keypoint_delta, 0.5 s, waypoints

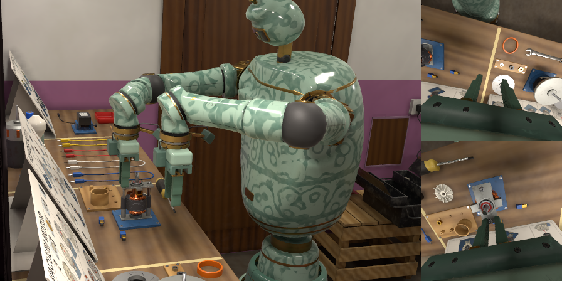R -187 566 1422, -1 100 0, 33 0 -94, 14. L -50 512 1210, 1 100 -1, 34 -1 -94, 41. Base. Camera 682, 2 30 96, 100 -7 0

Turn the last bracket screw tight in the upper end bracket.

R487499505503501496500501504 L502500499497500500498500501 B500501501
